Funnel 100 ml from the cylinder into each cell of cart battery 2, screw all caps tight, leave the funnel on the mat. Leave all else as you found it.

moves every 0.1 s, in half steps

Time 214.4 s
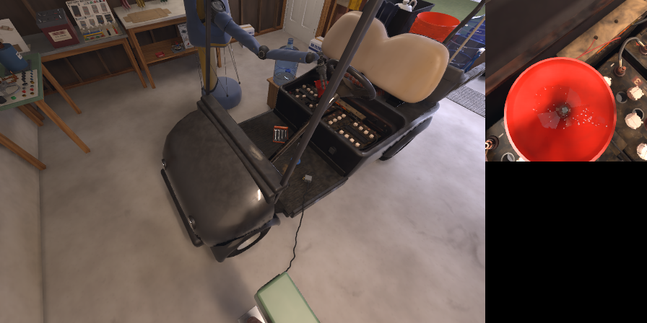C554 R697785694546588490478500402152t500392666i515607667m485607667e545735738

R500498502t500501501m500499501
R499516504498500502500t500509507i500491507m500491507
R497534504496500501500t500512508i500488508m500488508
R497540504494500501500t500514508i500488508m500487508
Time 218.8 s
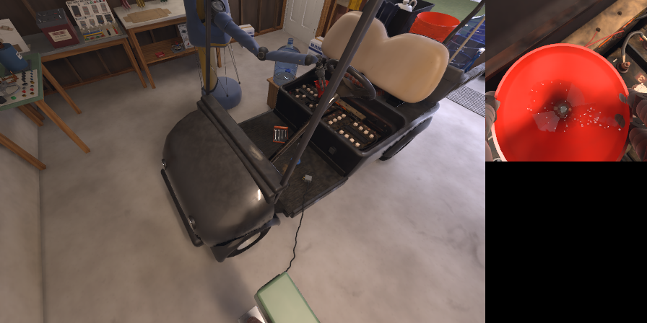C554 R696793694545588486478496403143t500409676i515575679m485573679e544738738

R497494495502500498500
R497492493507500497500
R495490493506500499500
R496488497
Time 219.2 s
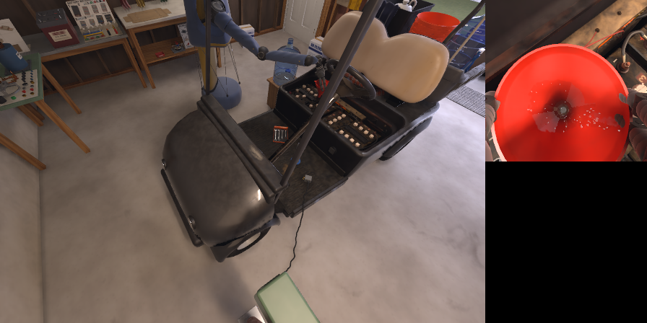C554 R696792693546588489478500402143t500409676i515575679m485573679e544736738

R498490502
R497488504
R497488504
R498490502
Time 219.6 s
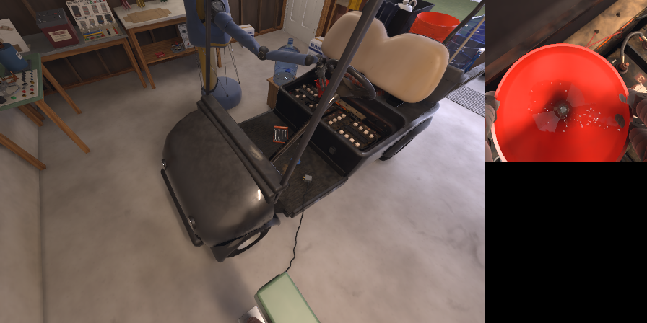C554 R696791693546588489478500402143t500409676i515575679m485573679e545736738

hold
hold
hold
R497478504t500512504m500491502
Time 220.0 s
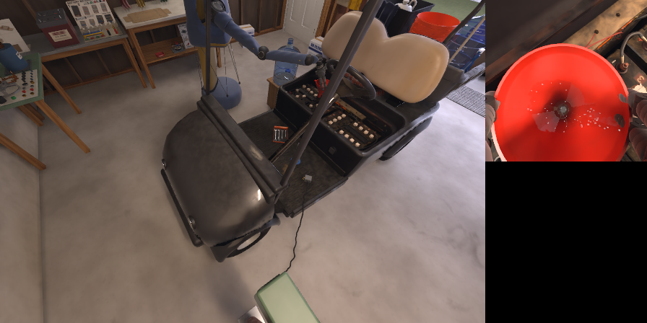C554 R696790692546588490478500402143t500409676i515575679m485573679e545736738

R497456504i500487502m500492502
R497432504t500511504i500488502e511472494
R495418503500500498500
R480414498497504493500t500510504
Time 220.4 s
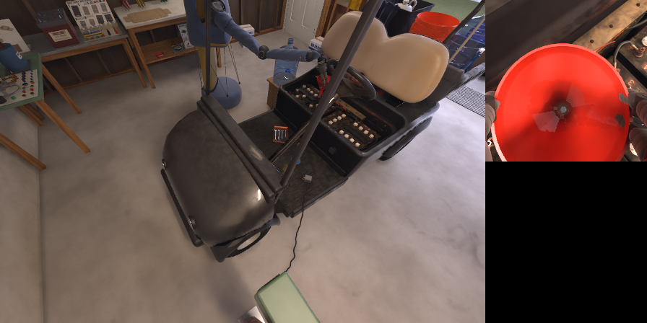C554 R696778693546588489478500403143t500408676i515575679m485573679e545734737

R460424495496508487500i500489502
R443446489494510480500m500492502e444578485
R433466487492512476500e423592477
R424476483493514474500e409598477
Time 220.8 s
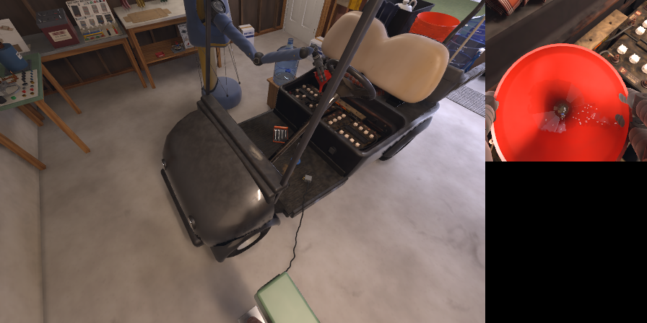C554 R685765690557580481470499405144t500408676i515575679m485573679e533752735

R416476480491514472500e396596470
R411476475489514471500e382586457
R404480468489516473500e372570445
R400482459488518475500e364554433
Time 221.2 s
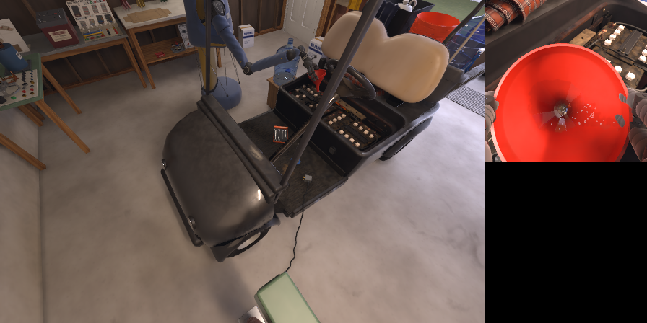C554 R665760683569565467458499409144t500408676i515575679m485573680e508771727

R397486452486516477500e358536422
R394490447486516477500e351520415
R391490441486518479500e348500412
R390490438484518479500e348482412
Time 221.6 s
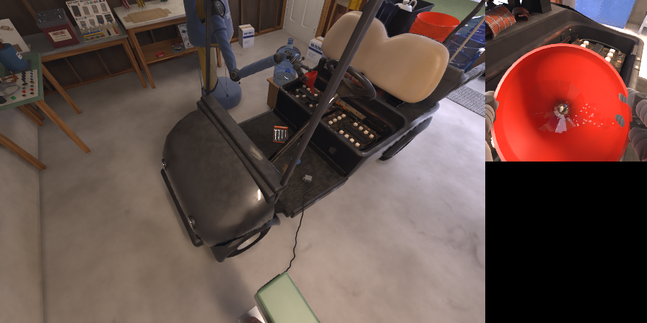C554 R642757671573549452446498416144t500408676i515575679m485573680e476776710

R390490438484518479500e352468413
R390494438486518479500e361456419
R392494439484518479500e373448429
R392500439484518479500e387446442
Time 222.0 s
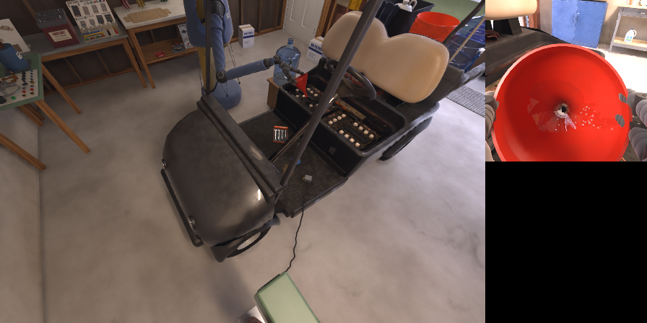C554 R618755657572531438435498424144t500408676i515575679m485573680e445767693

R393512439486520479500e404456457
R398522438487520483500e420468473
R400532438491518492500e428476484
R402542437494516497500e432482493
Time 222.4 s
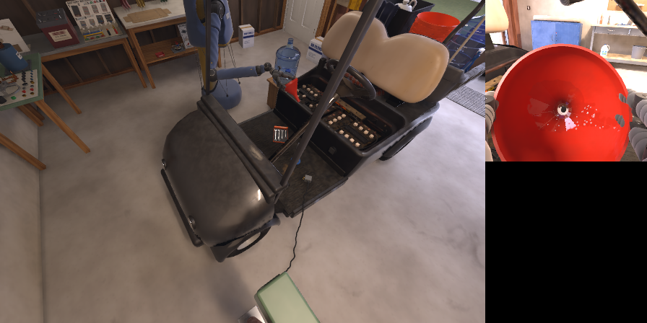C554 R595760643566519427426500433144t500408676i515575679m485573680e425759686

R406552439496516499500e437490500
R406560439496518499500e444496504
R408562440496518499500e448498506
R407564442496516499500e449500511
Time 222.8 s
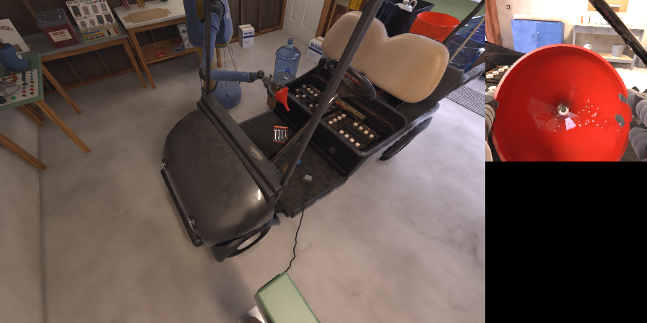C554 R575773630558517420419500441144t500408676i515575679m485573680e411756686

R408564440496516497500e453504513
R409566442496516497500e458510516
R413570445498516500500e466516520
R418574448498516500500e475522524
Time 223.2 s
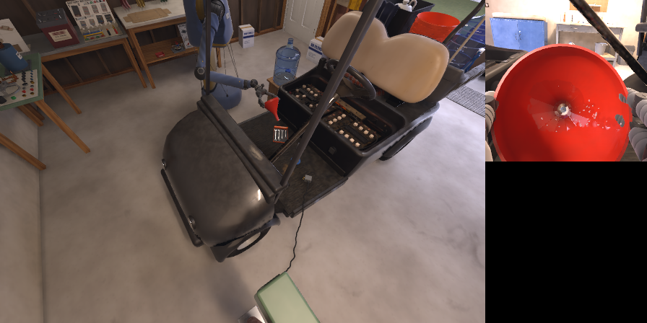C554 R555788617550515415414500450144t500408676i515575679m485573680e400756688

R426580451498514500500e483526525
R435588457498512500500e490532529
R440596460498510500500e498538530
R448602464498510500500e506542534
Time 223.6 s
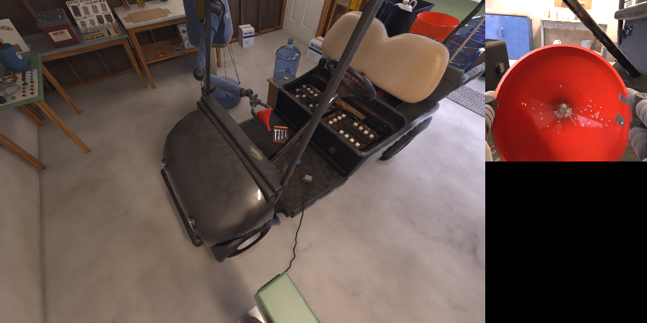C554 R540808606543513411410500457144t500407676i515575679m485573680e397762694

R453608467500510500500e515548538
R459606470500508500500e523550539
R466608477500508500500e531552540
R474598485e536550537
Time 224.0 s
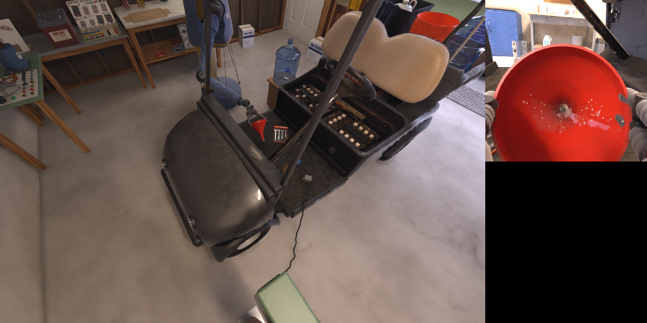C554 R530833599537513408407500463144t500407676i515575679m485573680e402773702

R485584491e534542533
R493566497e534532527
R498548502e528524522
R500534502e523520517
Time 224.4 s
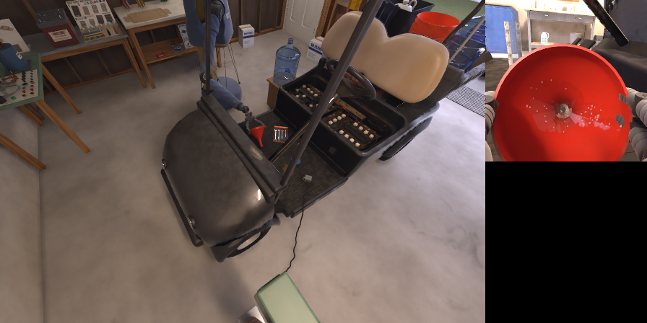C554 R528849598536513408407500463144t500408676i515575679m485573680e408780708

R500530502e522518514
R500528500502502500500e520514512
R500526500
R500526502
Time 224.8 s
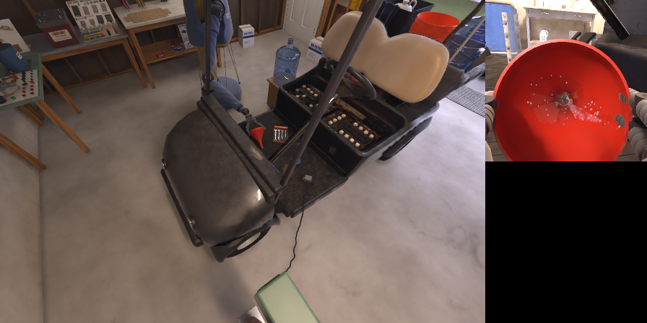C554 R528857598536513408407500464144t500408676i515575679m485573680e413783711

R500526502
R498524502
R498518502502500502500
Rt500511504m500496500
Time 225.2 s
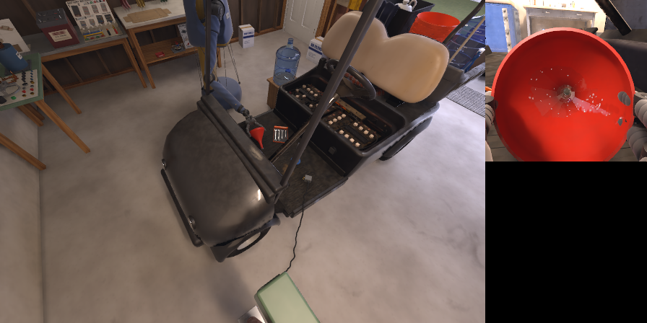C554 R529860598536514408407502464141t500407676i515573679m485569681e415785713

Rm500500499
hold
Rt500506502i500496501m500500501
Rt500500501i500499500m500499501
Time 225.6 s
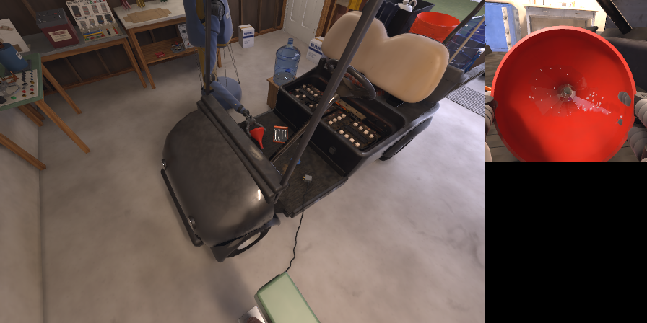C554 R529860598536514408407502464142t500407675i515573679m485569680e415785713

Rt500499500i500501500m500501501
Rt500499500i500503500m500503500
Rt500498499i500504500m500505500
R498494502498500502500t500495497i500513500m500514500
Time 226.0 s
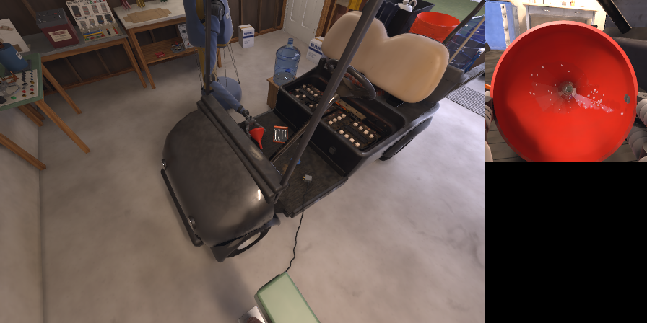C554 R528861598536514408407501464149t500403674i515577679m485572681e415786713

Rt500486491i500522494m500525493
Rt500483487i500526489m500530488
Rt500490492i500518489m500522488
Rt500499499i500511493m500513492
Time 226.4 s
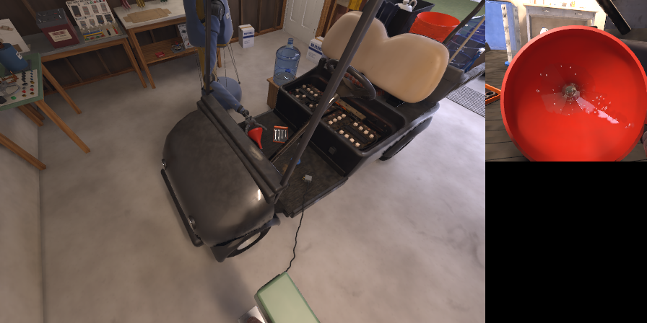C554 R528861598536514408407500464152t500388663i515602671m485601672e415785713

Rm500506496
Rt500503502
Rt500502501
hold
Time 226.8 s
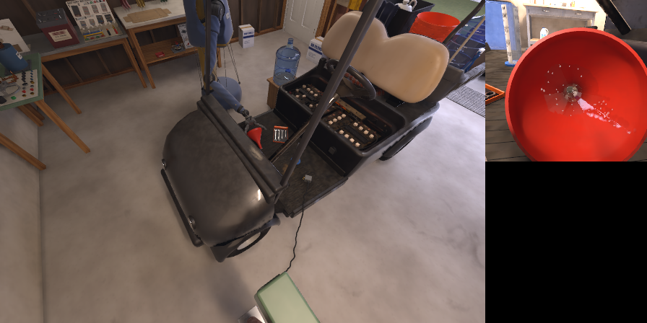C554 R528861598536514408407500464152t500391666i515607668m485606668e415785713

R496494509
R489490526
R481478545
R477460559e447486498
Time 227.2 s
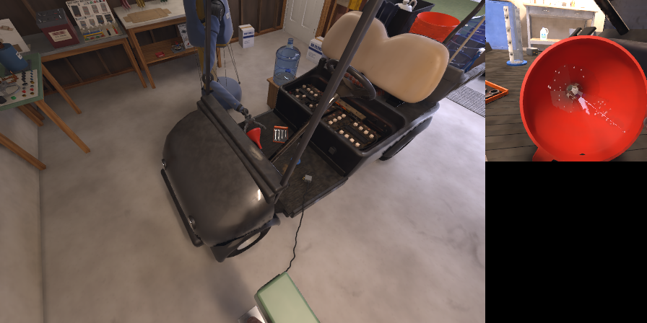C554 R526859603536514408407500464152t500391666i515607668m485607668e410785713

R477438555e443474487
R482416539e445466479
R490400522e450462472
R493392513e457456467
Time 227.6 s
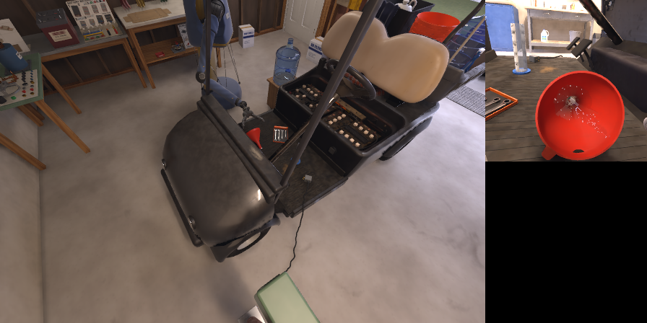C554 R523843613536515408407500464152t500391666i515607668m485607668e396777709

R496394509e466456467
R497402507e471458470
R497418507e478466477
R497436504e487476483
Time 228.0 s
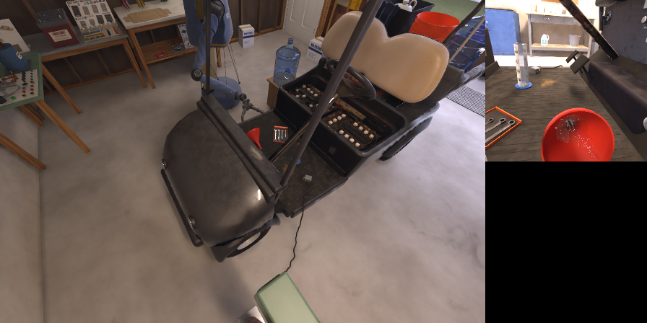C554 R522822615536515408407500464152t500391666i515607668m485607668e389767702

R499462504
R500482502
hold
hold
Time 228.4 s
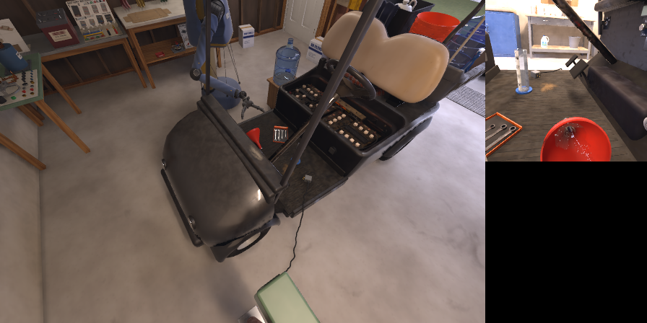C554 R522818615536514408407500464152t500391666i515607668m485607668e387765701

hold
hold
hold
R500496500
